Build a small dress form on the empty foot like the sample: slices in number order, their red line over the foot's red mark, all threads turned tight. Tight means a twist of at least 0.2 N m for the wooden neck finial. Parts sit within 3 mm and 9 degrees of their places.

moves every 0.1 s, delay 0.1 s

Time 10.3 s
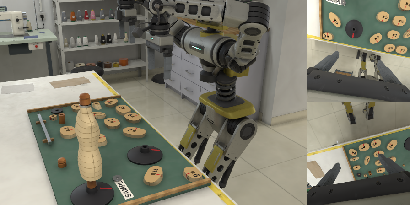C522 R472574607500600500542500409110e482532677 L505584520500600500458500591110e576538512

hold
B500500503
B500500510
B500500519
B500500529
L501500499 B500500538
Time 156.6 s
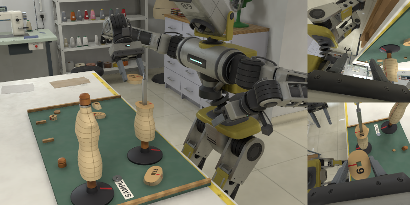C522 R484591532529579446412500452058e454568631 L555615496463567564413500450065e643588484

R504463469500503500500
R503466471499503500500
R502474479499503500500
R501484487
R500492494
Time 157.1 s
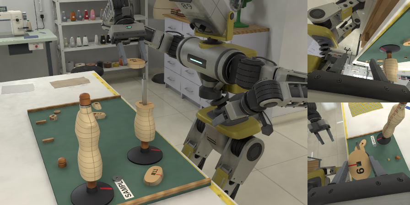C522 R486573517527579445410500457058e457557614 L555615496463567564413500450065e643588484

hold
hold
hold
R504501491
R509501481
R514502470
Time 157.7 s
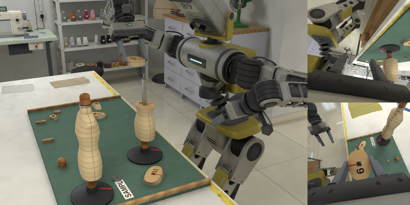C522 R487572515527579444410500457058e458555611 L555615496463567564413500450065e643588484

R516503465500501500500
R514506471
R509508482e506496486
R503513492e501501495
R501519498
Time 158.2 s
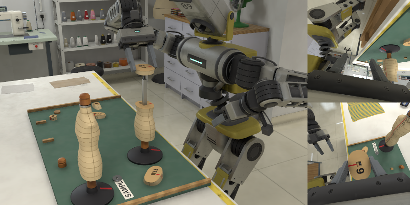C522 R494575501526579444409500458058e463553598 L555615496463567564413500450065e643588484

R500530500
R500539500
R500544500
R500543501
R500530501
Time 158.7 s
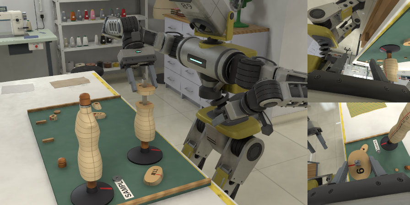C522 R494592500526579444409500458058e459561599 L555615496463567564413500450065e643588484

R500516500
R500507500
hold
hold
hold
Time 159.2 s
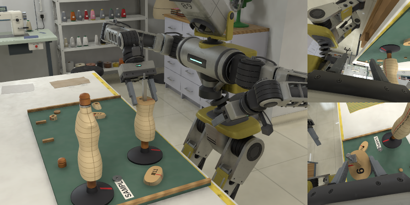C522 R494601500526579444409500458058e458565599 L555615496463567564413500450065e643588484

R500501500501500500517
hold
R500500500500500500500
hold
R499499502
R498498504
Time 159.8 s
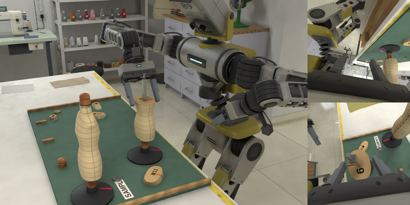C522 R494601500526579444409500458075e458565599 L555615496463567564413500450065e643588484

R496496509
R493493515
R492492518
R492492519
R493493516
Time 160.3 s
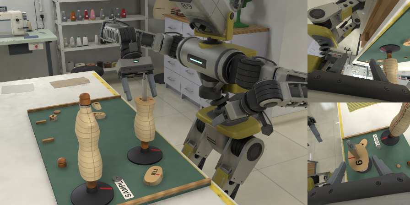C522 R491599506526579444409500458075e456564605 L555615496463567564413500450065e643588484

R494495511
R497497506
hold
hold
hold
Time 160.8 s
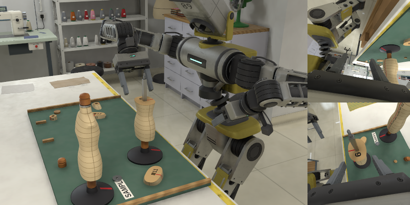C522 R489596511526579444409500458075e455564610 L555615496463567564413500450065e643588484

R499500500
R499500501 B500500502
L501500500 B500500504
R499500501500501500500 L502500500500499500500 B500500506
R498500502 L503500500 B500500507
R497500503500501500500 L503500500 B500500509
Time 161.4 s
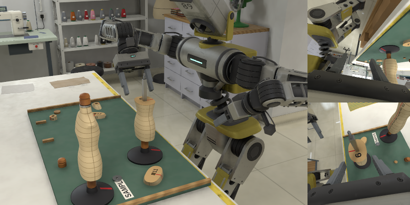C522 R489596511526579444410500457075e455564610 L557615496461567563415500448065e645588485

R497500504500501500500 L502500500500499500500 B500500511
R496500505500502500500 L502500499 B500500513
R495500506500502500500 L502500500 B500500514
R494500506500502500500 L502500500500499500500 B500500516
R494500507500503500500 L502500500 B500500517
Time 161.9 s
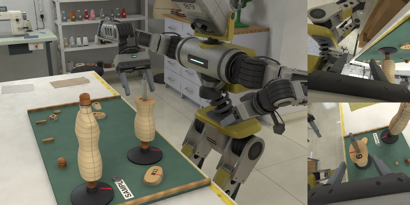C522 R490596510528579445410500455075e453564608 L562615495458567561418500443065e650588491

R493500508500503500500 L502500500 B500500518
R492500509500503500500e499497513 L502500500 B500500520
R492500509500504500500 L502500500500499500500 B500500521
R491500510500504501500 L502500500 B500500521
R490501511500504500500 B500500522
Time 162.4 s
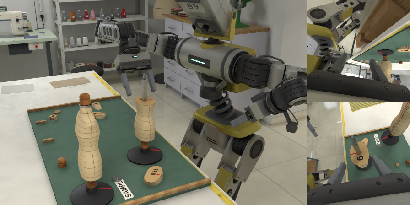C522 R491596509528579445411500455075e450564606 L570615495452567557423500436065e657588499

R490500511501504500500 L501500500 B500500523
R490500511501504500500 B500500524
R490500512500504500500 L501500500 B500500524
R489500512500505500500 B500500524
R488500512500505500500 B500500524
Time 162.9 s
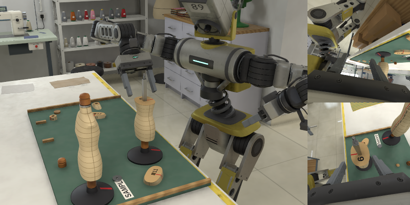C522 R492596508528579445411500454075e447564603 L578615496447567552429500429065e664588508

R489500512500505500500 B500500523
R489500512500505500500 B500500523
R489500512500504500500 B500500523
R489500512500504500500 B500500523
R489500512500504500500 B500500522
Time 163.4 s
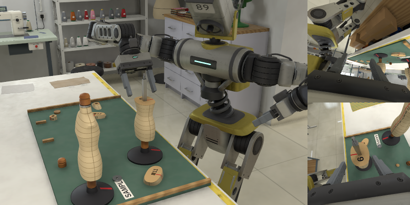C522 R492596508528579445411500454075e443565601 L585615498443567547436500423065e670588518

R490500512500505500500 L499500500 B500500520
R490500511500505500500 L498500500 B500500519
R490500511500504500500 B500500519
R491500510500503500500 L499500499 B500500518
R491500509500503500500e500499514 L499500499500501500500 B500500516
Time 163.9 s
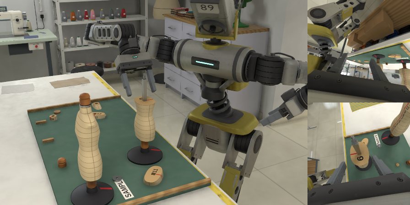C522 R491596509528579445411500454075e441566600 L591615500439567543442500418065e674588526

R492500509501504500500 L498500499 B500500514
R492500509501504500500 L498500499 B500500512
R493500507500503500500 L498500499 B500500511
R494500506500502500500 L498500500500501500500 B500500509
R495500506500502500500 L498500500 B500500508
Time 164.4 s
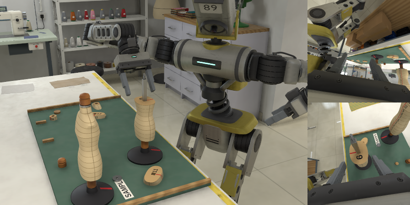C522 R490596509527579445410500456075e439567600 L594615500438567540445500416065e677588530

R496500505 L498500499 B500500506
R497500504500501500500 L498500499500501500500 B500500504
R497500503500501500500 L498500499
R497500503 L498500499500501500500
R498500502500501500500 L498500499
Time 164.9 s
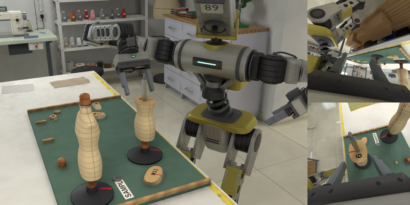C522 R489596510527579444410500456075e439568601 L594615500438567541445500416065e678588530

R499500501 L498500500
L499500500
hold
hold
R495504504
R489509509
